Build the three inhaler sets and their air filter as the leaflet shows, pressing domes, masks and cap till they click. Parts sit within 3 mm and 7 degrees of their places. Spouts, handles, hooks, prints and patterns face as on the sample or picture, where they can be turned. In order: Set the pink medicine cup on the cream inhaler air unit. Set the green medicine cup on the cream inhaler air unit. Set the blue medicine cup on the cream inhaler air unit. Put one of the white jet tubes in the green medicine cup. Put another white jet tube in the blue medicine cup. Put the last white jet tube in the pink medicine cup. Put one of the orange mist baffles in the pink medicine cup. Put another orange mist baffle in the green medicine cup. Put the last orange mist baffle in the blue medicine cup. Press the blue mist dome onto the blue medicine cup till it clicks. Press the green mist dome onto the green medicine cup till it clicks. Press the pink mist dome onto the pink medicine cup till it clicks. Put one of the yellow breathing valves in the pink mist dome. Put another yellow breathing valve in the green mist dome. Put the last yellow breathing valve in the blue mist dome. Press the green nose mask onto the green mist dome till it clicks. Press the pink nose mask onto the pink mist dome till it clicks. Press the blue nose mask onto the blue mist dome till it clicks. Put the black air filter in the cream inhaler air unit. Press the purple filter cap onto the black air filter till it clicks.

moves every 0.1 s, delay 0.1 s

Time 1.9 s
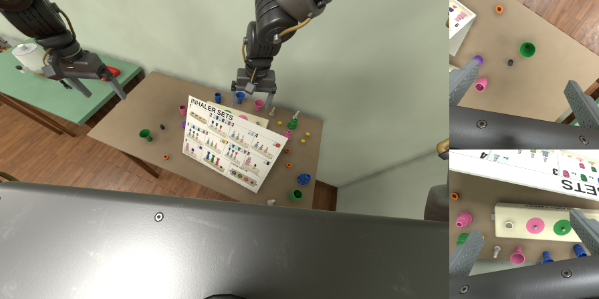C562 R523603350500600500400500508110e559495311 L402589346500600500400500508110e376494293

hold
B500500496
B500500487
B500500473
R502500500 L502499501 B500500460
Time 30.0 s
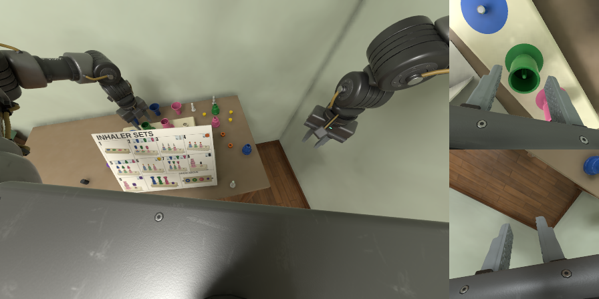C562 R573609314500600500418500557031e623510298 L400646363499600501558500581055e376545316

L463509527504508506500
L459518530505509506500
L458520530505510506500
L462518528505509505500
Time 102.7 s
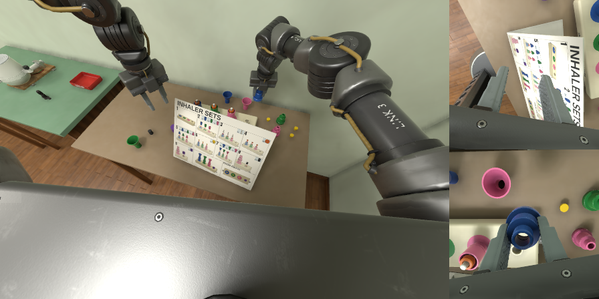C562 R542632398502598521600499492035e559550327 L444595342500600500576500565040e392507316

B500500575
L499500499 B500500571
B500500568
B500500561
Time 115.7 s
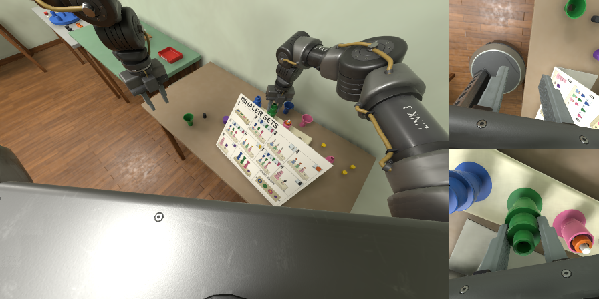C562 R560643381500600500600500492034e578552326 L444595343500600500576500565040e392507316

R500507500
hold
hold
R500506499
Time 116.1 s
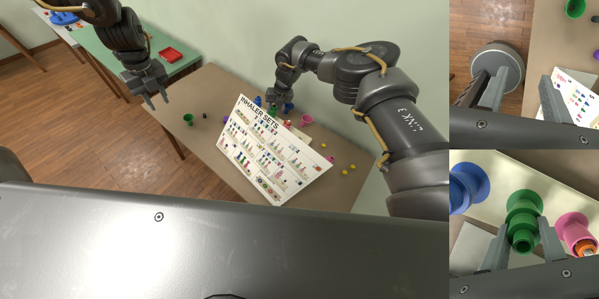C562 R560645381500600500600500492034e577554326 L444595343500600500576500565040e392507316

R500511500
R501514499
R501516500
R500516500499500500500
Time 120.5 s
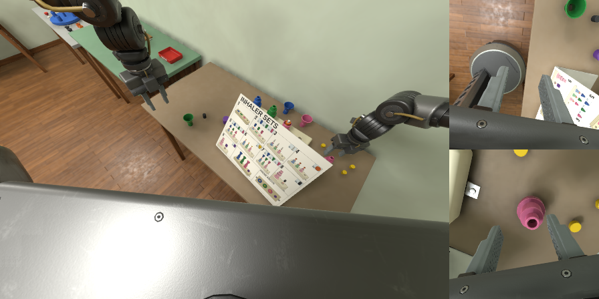C562 R625655326500600500600500491056e647551281 L444595343500600500576500565040e391507316

hold
R500500500
hold
hold
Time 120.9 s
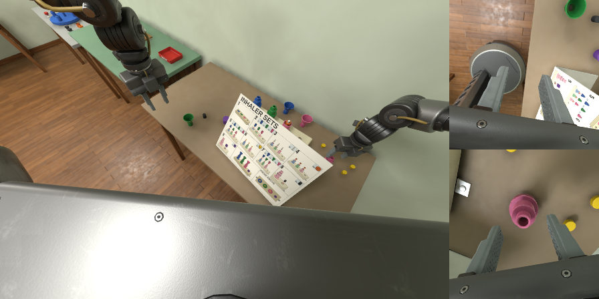C562 R627656325500600500600500491056e648552279 L444595343500600500576500565040e392507316

R499511499
R498523499
R498533499
R499535500
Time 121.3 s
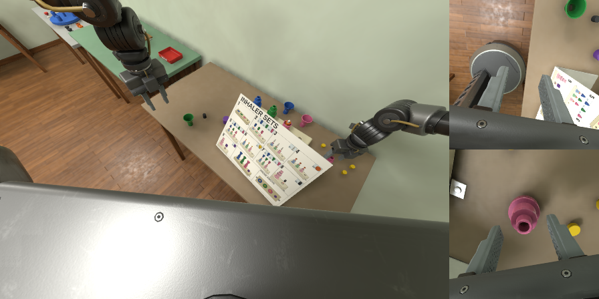C562 R626662325500600500600500491056e648554280 L444595343500600500576500565040e392507316

R500524500
hold
R500500500
R500499499500500500468
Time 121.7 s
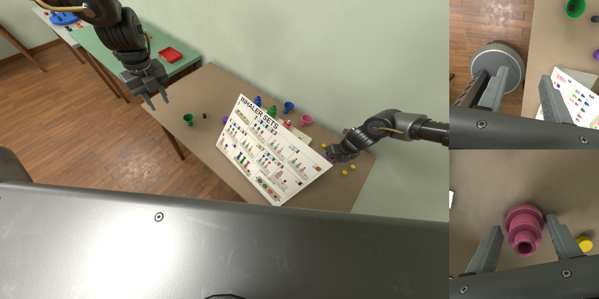C562 R626670324500600500600500491056e645560282 L444595343500600500576500565040e392507316

hold
hold
hold
hold
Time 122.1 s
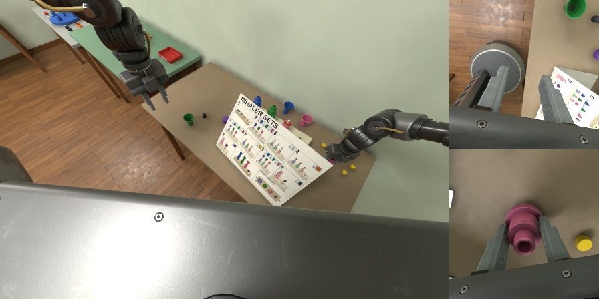C562 R626670324500600500600500491035e646560282 L444595343500600500576500565040e392507316

hold
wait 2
R496490503
R491480507
R483474515e494484512
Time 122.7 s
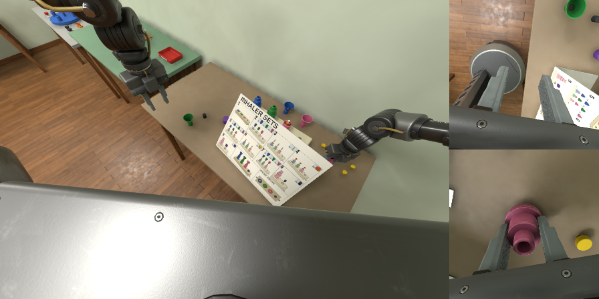C562 R626669325500600500600500491035e646559282 L444595343500600500576500565040e392507316

R474473522
R467471528
R464470530
R463469532
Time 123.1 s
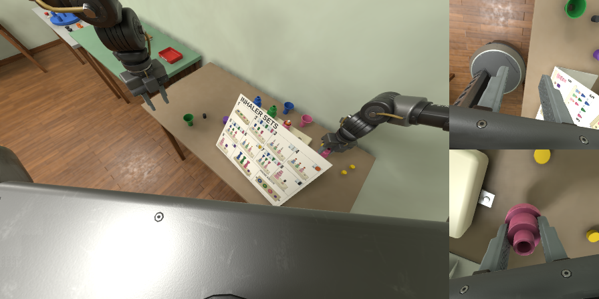C562 R615656334500600500600500491035e639552292 L444595343500600500576500565040e392508316

R462469532
R462470532
R462471532
R462471532
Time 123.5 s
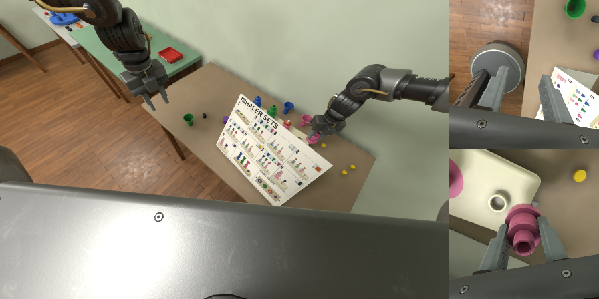C562 R601645346500600500600500491035e631548301 L444595343500600500576500565040e392507316

R462472532
R465477530e463485525
R468484528
R475495522
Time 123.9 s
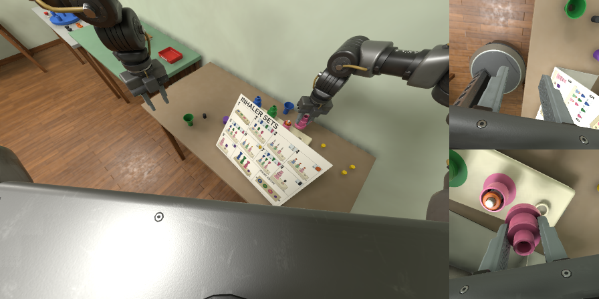C562 R586634359500600500600500491035e617542312 L444595343500600500576500565040e392507316

R481504515
R491507508
hold
hold
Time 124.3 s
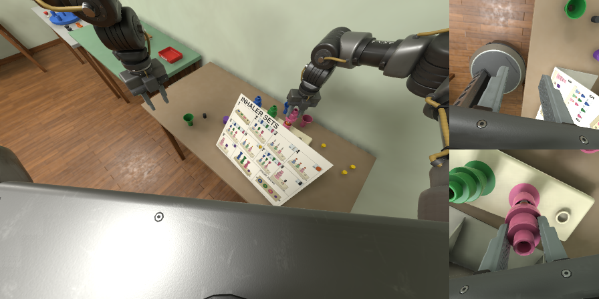C562 R578634365500600500600500491035e607542317 L444595343500600500576500565040e392507316

hold
hold
R500505499
R500510499
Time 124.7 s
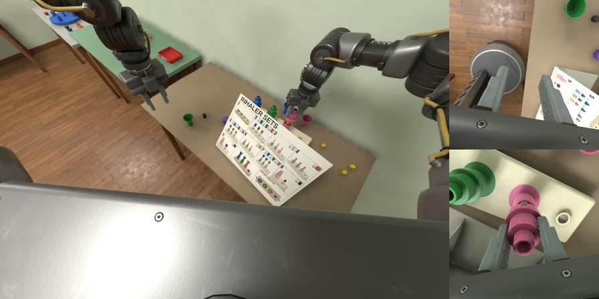C562 R577634366500600500600500491035e607542318 L444595343500600500576500565040e392507316

R500515499
R500516500
R501517500
R500515500
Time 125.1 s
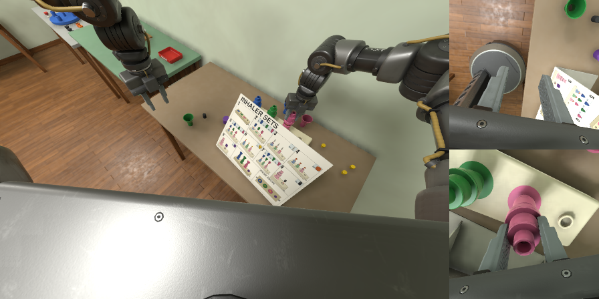C562 R577639365500600500600500491035e607545318 L444595343500600500576500565040e392507316

R500512500
R500509500
hold
R500501500
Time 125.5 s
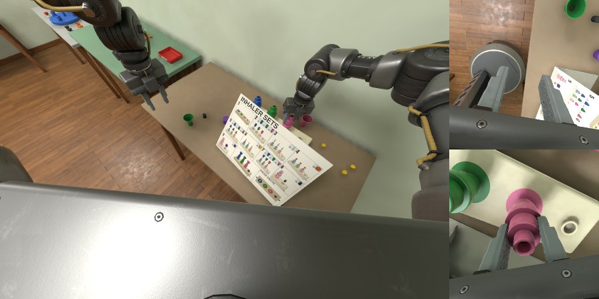C562 R578645365500600500600500491035e606549318 L444595343500600500576500565040e392507316

hold
hold
R500506500
R500510500
R500514499
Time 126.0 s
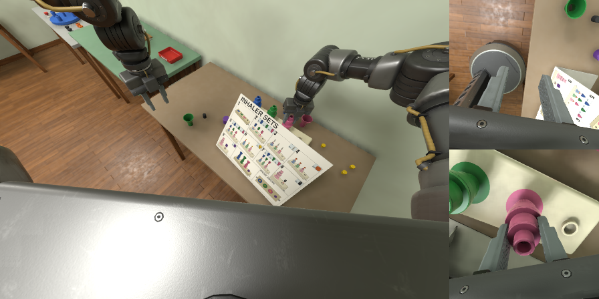C562 R578645366500600500600500491035e606550319 L444595343500600501576500565040e392507317

R500517500
R500516500
hold
R501509499
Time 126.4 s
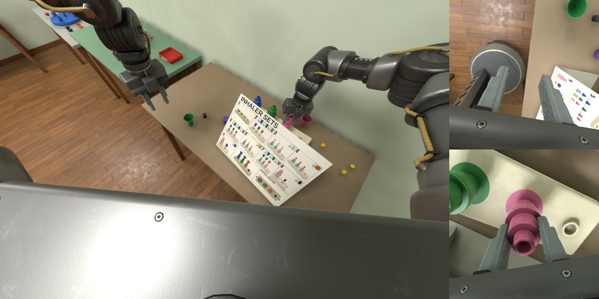C562 R578645367501600501600500491035e606550320 L444595343500600501576499565040e392508318

R501503499
R500497500
R500492499
R500491499
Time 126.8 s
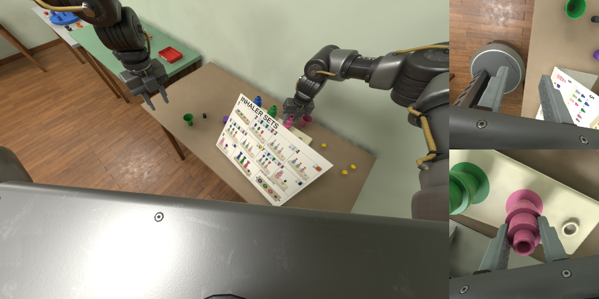C562 R577645365500600500600500491035e606549318 L444595342500600500576500565040e391507316

hold
hold
hold
hold
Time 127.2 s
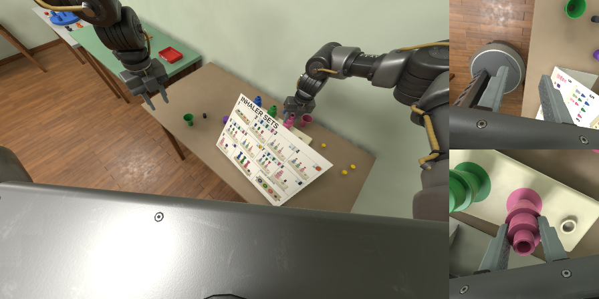C562 R578643365500600500600500491035e607548318 L444595343500600500576500565040e392507316

R500504500
R499508499500500500516
R499507499
hold
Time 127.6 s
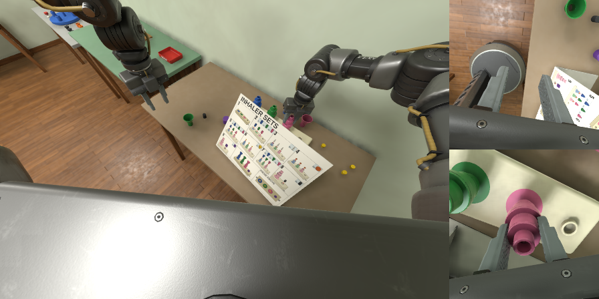C562 R577645365500600500600500491040e606549318 L444595343500600500576500565040e392507316

hold
hold
hold
R500488500
R501476500
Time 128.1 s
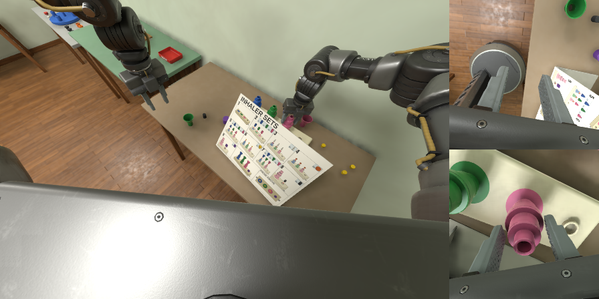C562 R577645365500600500600500491051e606550318 L444595343500600500576500565040e392507316

R504465498
R508465492500500500489
R521475482
R533491472e536488477
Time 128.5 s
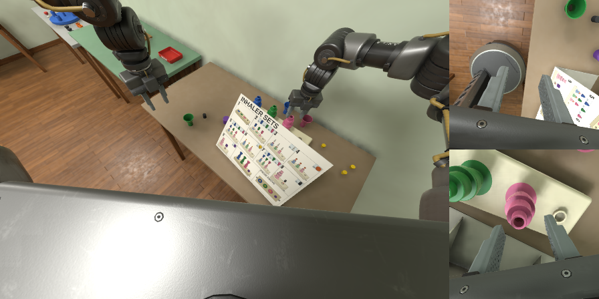C562 R582631362500600501600500491041e613540314 L444595343500600500576500565040e392507316

R539508468e537499475
R539518468
R538523469
R537523468
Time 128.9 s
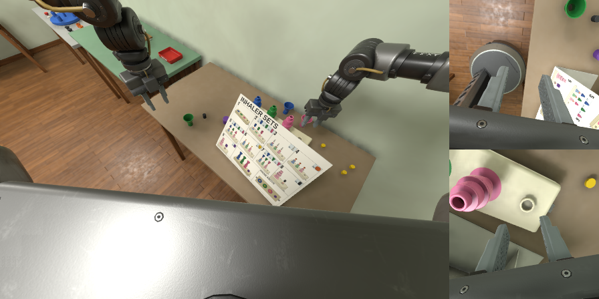C562 R597637349500600500600500491040e628542304 L444595343500600500576500565040e391507316

R537523468
R537523468
R538523468
R538523469
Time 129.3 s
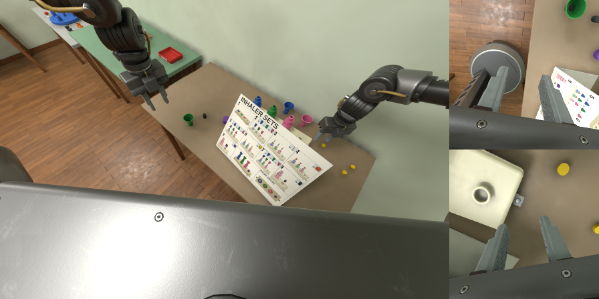C562 R611645338500600500600500491040e638546294 L444595343500600500576500565040e392507316

R538523468
R538523468
R537522469
R537522469
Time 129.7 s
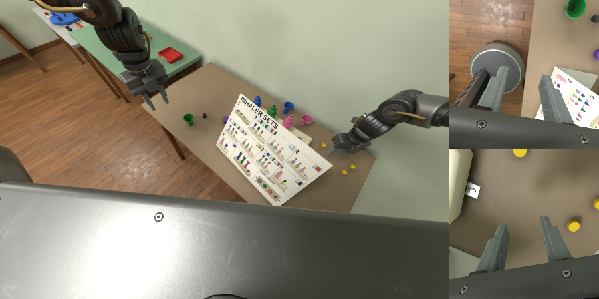C562 R626655325500600500600500491040e647551281 L444595343500600500576500565040e392507316

R535520471e513505473
R531518474e510505477
R524514480e507504483
R518512484e505505486
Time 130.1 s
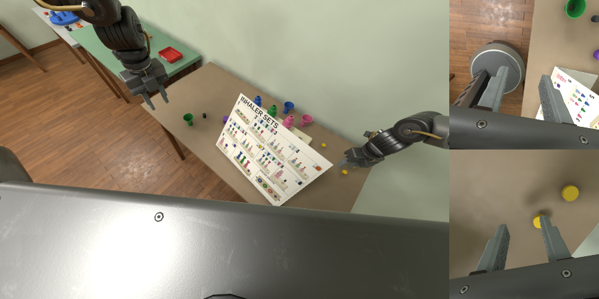C562 R640662314500600500600500491040e653554269 L444594343500600500576500565040e391507316

R510507491e503504491
Re501502497
hold
hold
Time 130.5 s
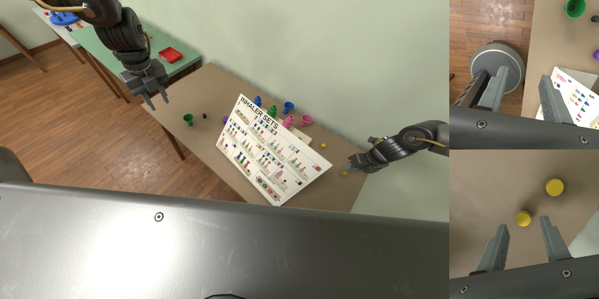C562 R644665311500600500600500491040e654555265 L444595343500600500576500565040e392508316

hold
hold
R499509500
R498517499
R499519499
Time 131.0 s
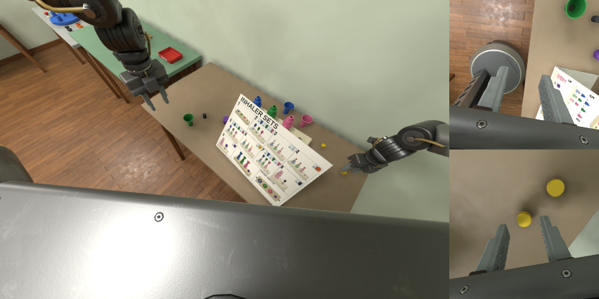C562 R644668311500600500600500491040e654557267 L444595343500600500576500565040e392508317

R500514500
R500507500
hold
hold
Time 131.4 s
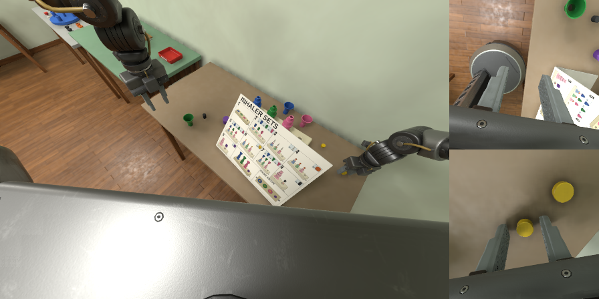C562 R643672311500600500600500491040e653559268 L444595343500600500576500565040e392507316

R500500500500500500475
R500500500
hold
hold
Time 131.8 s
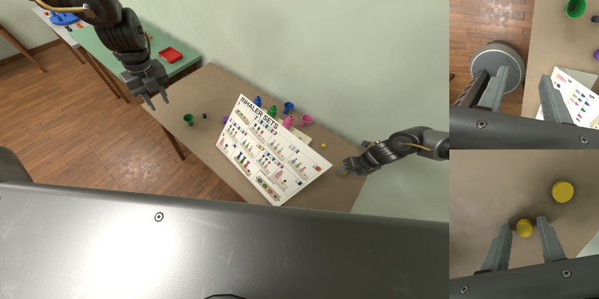C562 R644672311500600500600500491026e653559268 L444595343500600500576500565040e392507316

hold
hold
R500500500500500500494
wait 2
R496491503
R491481507
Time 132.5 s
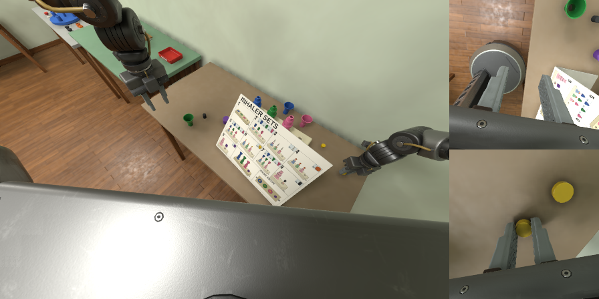C562 R643672311500600500600500491019e653559268 L444595343500600500576500565040e392507316

R482477515
R473478522
R466477529
R463475532
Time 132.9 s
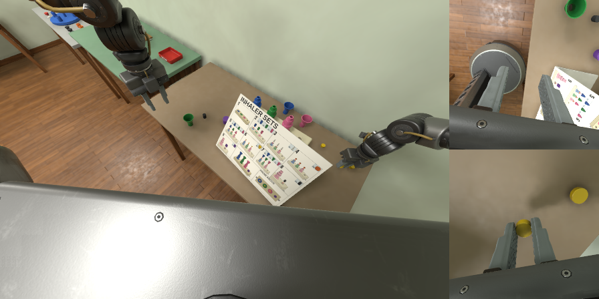C562 R635663318500600500600500491019e652556271 L444595343500600500576500565040e392508317

R461475532
R461474532
R462474531e479488535
R461474532e477485536
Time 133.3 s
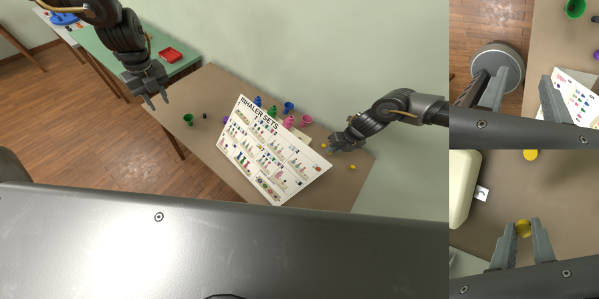C562 R617651332500600500600500491019e643551287 L444595343500600500576500565040e392507316

R462475532
R462474533
R462474532
R462474532
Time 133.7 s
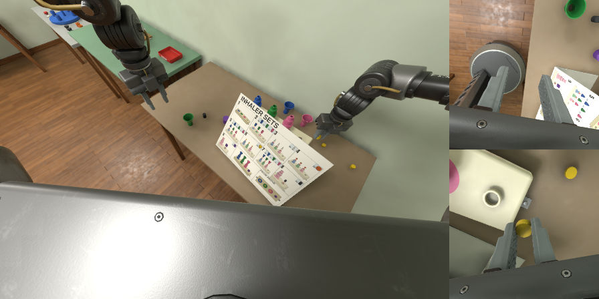C562 R604641344500600500600500491019e636546297 L444594343500600500576500565040e392507316

R461474533
R462474532e462481529
R465477529e461477526
R469481526
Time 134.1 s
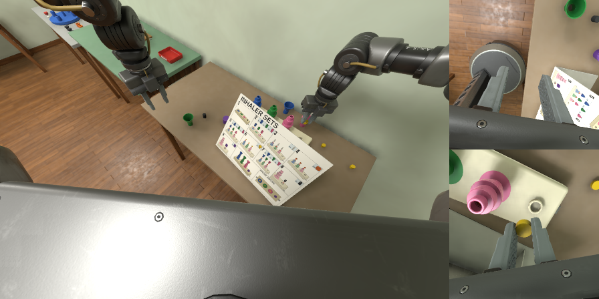C562 R588631357500600500600500491019e621541309 L444595343500600500576500565040e392507316

R474491521
R480499517
R490503509
R496502503
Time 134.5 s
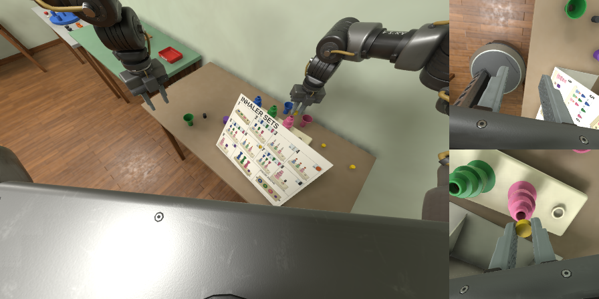C562 R578628365500600500600500491019e609537316 L444595343500600500576500565040e392507316

R500500500
hold
hold
hold
